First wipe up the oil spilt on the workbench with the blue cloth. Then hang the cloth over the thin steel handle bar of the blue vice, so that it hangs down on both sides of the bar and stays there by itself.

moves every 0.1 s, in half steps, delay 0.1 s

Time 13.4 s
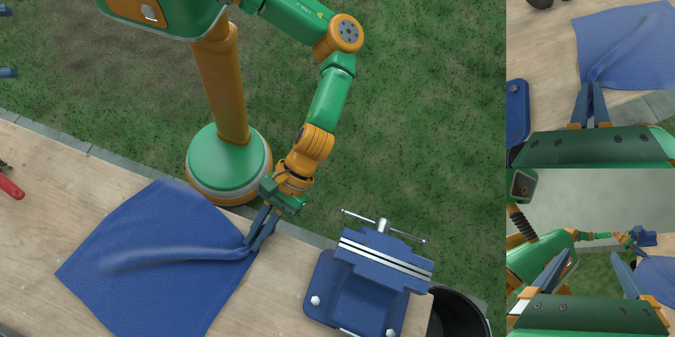C567 R408591341599507508504541409080e356595386 L492664280451565442423500564008e534621362

L514502495502498499500
L491502453500498502500
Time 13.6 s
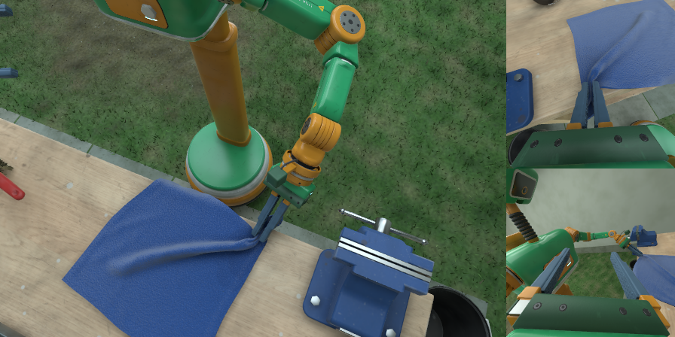C567 R408591342599507508504541409080e356595386 L494664281452566442423500563008e535621366

L482502428
L482502428498496501500
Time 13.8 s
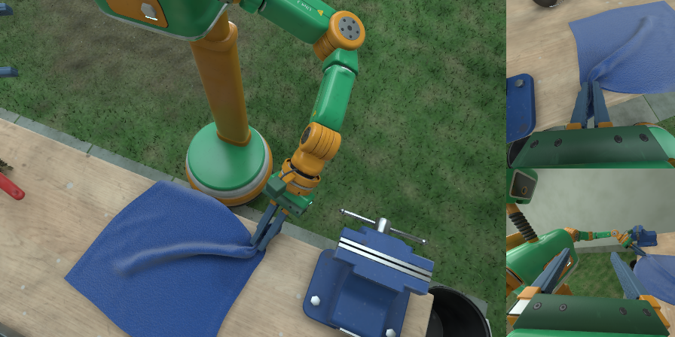C567 R408591342599507508504541409080e356595386 L493664274452565441422500563008e533620359

L491502451
L502502482498496500500
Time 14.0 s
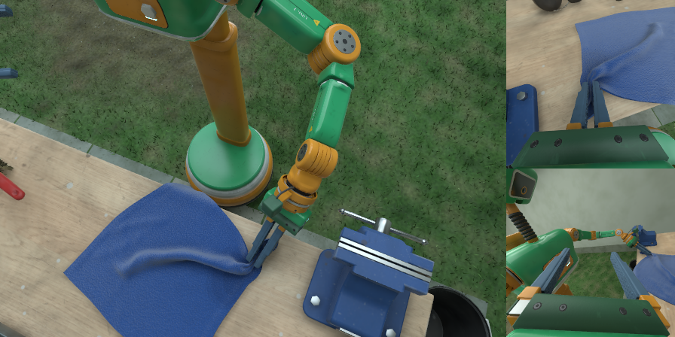C567 R408591341599507508504541409080e356595386 L492664269452564440422500562008e532620356

L519502525500494500500
L530502556502494499500
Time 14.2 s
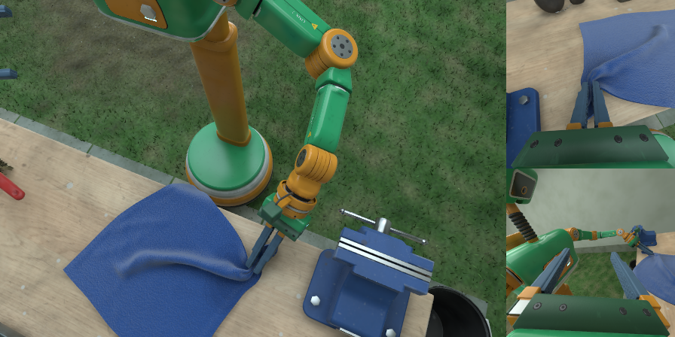C567 R408591341599507508504541409080e356595386 L492664268453564439421500561008e531621354

L534502574503496497500e531488563
L531502569505496497500
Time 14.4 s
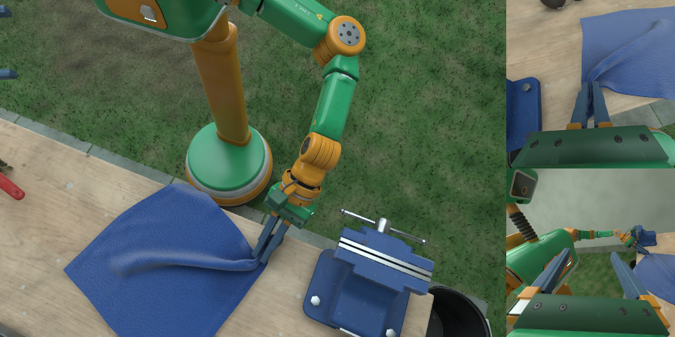C567 R408591341599507508504541409080e356596386 L496664276455565439420500560008e535618363

L518502529502496499500
L502502484
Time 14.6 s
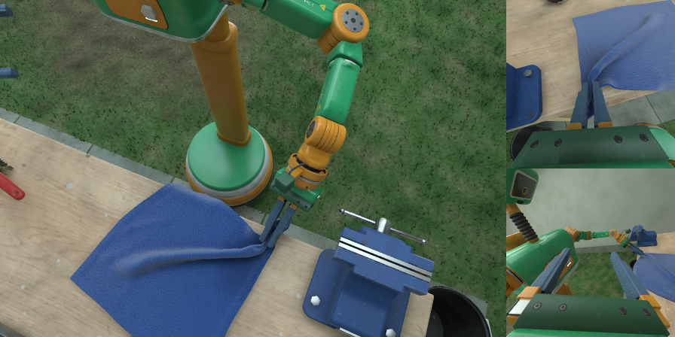C567 R408591342599507508504541409080e356596386 L498664280456565439419500559008e536619367

L490502448498498501500
L484502435498496501500
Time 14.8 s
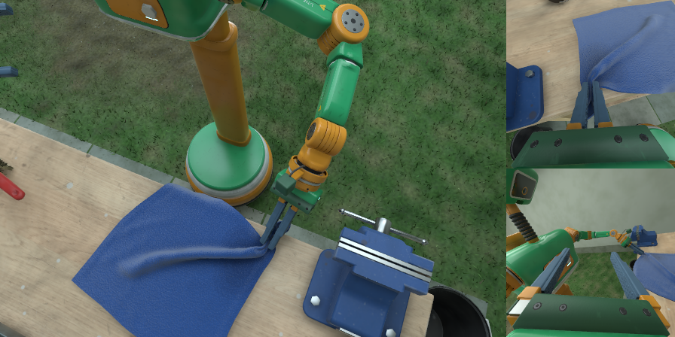C567 R408591342599507508504541409080e356596386 L498664275456565438419500558008e535618362

L487502443498496501500
L496502466498496501500
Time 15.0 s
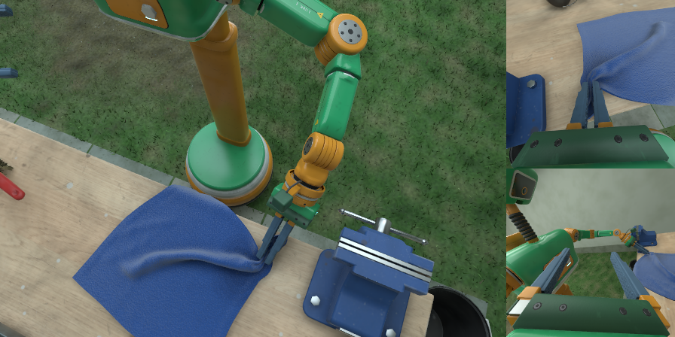C567 R408591341599507508504541409080e356596386 L496664269456564437418500557008e533618356

L507502512500496500500
L518502554502494499500e522494546
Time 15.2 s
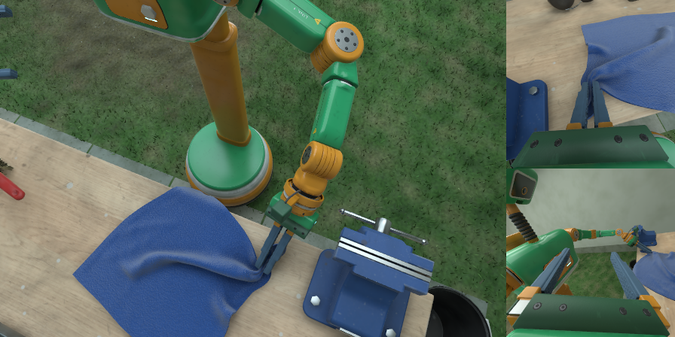C567 R408591341599507508504541409080e356596386 L497664268457564436417500556008e533617356

L523502577505496497500e523502569
L526500574505496497500
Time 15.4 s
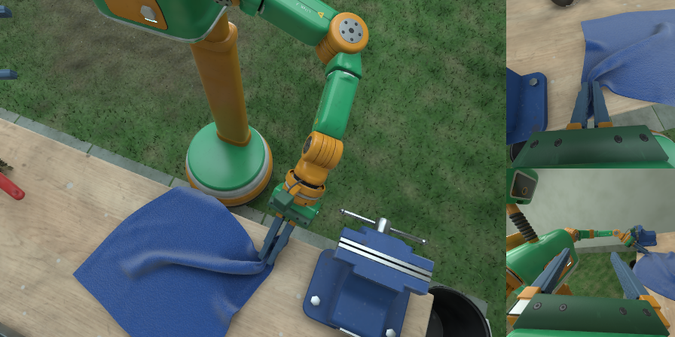C567 R408591341599507508504541409080e356596386 L499664275458565437417500555008e536618363

L512502527502496499500
L497502477500496500500
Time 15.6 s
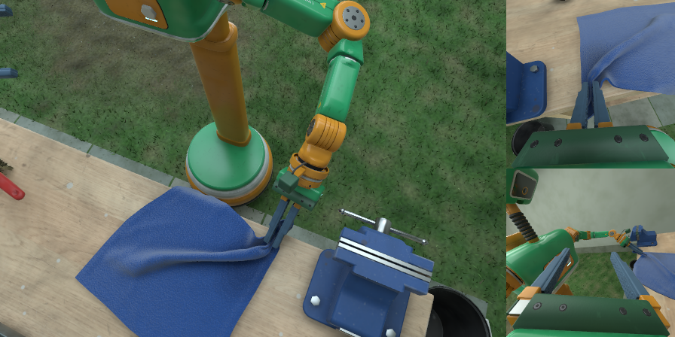C567 R408591342599507508504541409080e356596386 L500664280459566437416500554008e537618367

L485502441498496501500
L484502437495496503500
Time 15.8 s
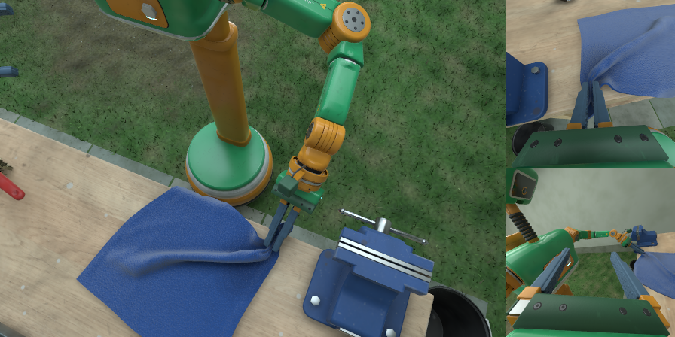C567 R408591342599507508504541409080e356596386 L500664276460565436415500553008e536618365

L494500464498496501500
L505500503500494500500
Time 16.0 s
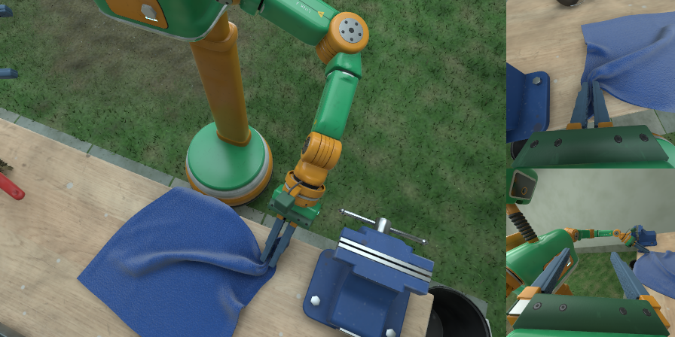C567 R408592341599507508504541409080e356596386 L498664269460564434415500552008e534617357

L515502542502494499500
L519502566504496499500
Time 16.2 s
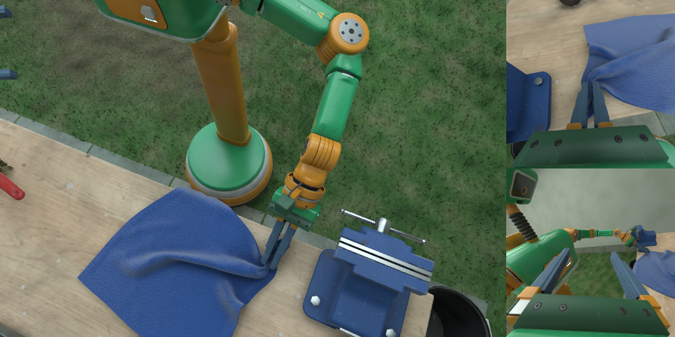C567 R408591341599507508504541409080e356596386 L499664272462565434414500550008e536616360

L522500573505496497500
L520500564
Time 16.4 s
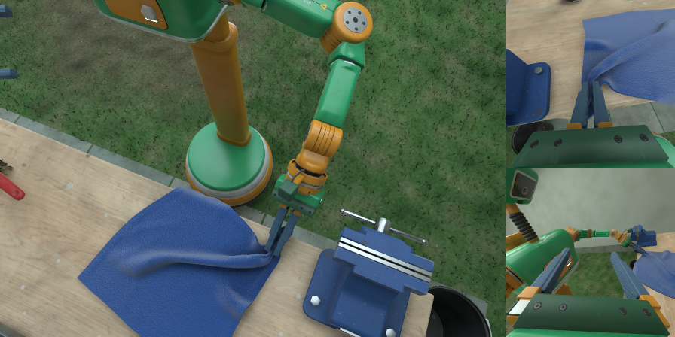C567 R408591341599507508504541409080e356596386 L501664279463566435413500550008e537617367

L512502538503498497500
L505502515
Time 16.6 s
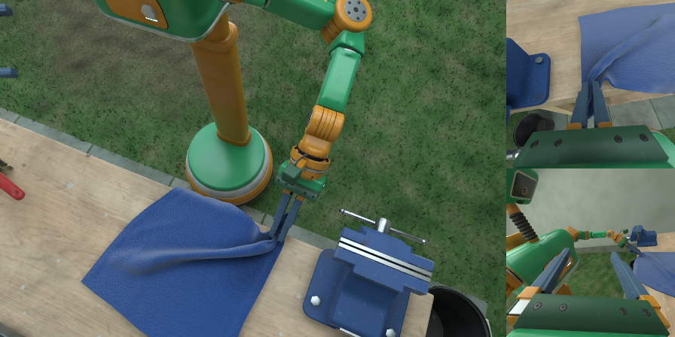C567 R408591341599507508504541409080e356596386 L503664283464566435413501549008e538618372

hold
hold
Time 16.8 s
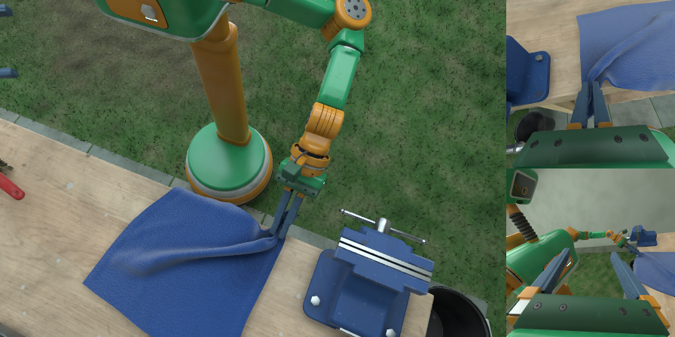C567 R408591341599507508504541409080e356596386 L503664283464567435413501549008e538617372

hold
L503476521500504500500
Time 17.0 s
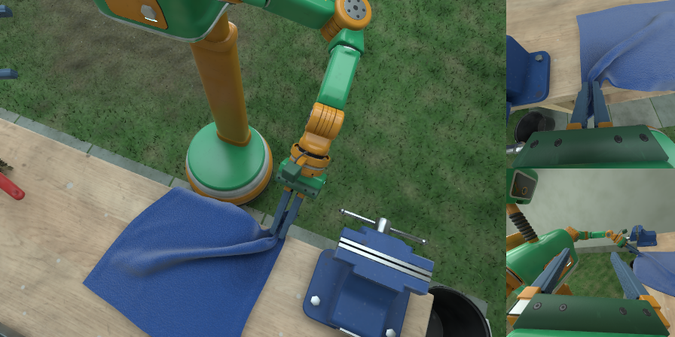C567 R408591341599507508504541409080e356596386 L503664283464567435413501549008e538617372

L507452539502508500500e498512536
L509432549502510500500e490524541
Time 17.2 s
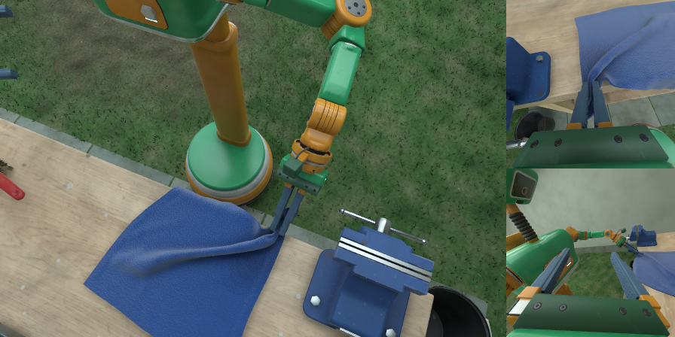C567 R408591341599507508504541409080e356596386 L503661286463567436414501551008e538617373

L509422551500512502500e492516533
L510412545497512503500e495508519
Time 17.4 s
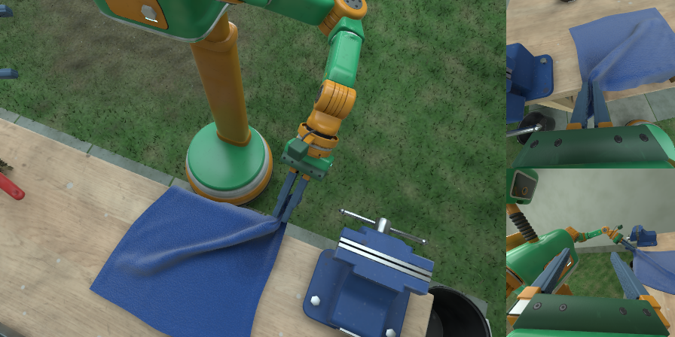C567 R408591341599507508504541409080e356596386 L505651292459567438417500555008e537620380

L512404538497514503500e498504501
L516394528497514503500
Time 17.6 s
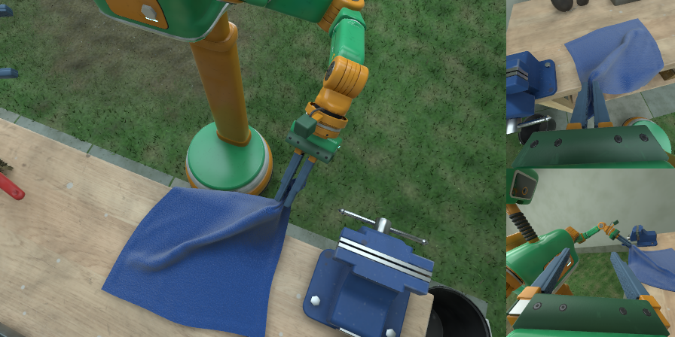C567 R408591341599507508504541409080e356596386 L506642296456566439419500559008e536621381

L518388521495514505500
L518384519494514507500
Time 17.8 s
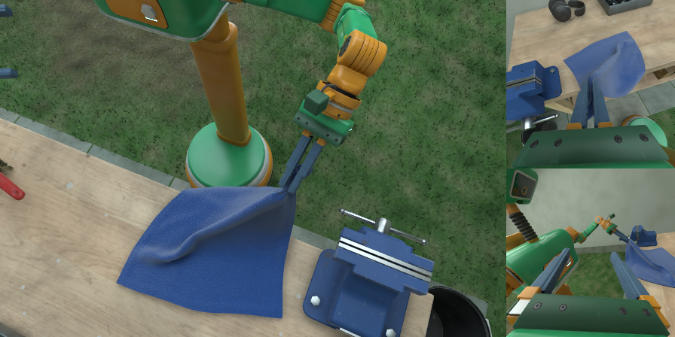C567 R408591341599507508504541409080e356596386 L508631299452565441422500563008e537619378

L518382519494514507500
L518384521495510505500
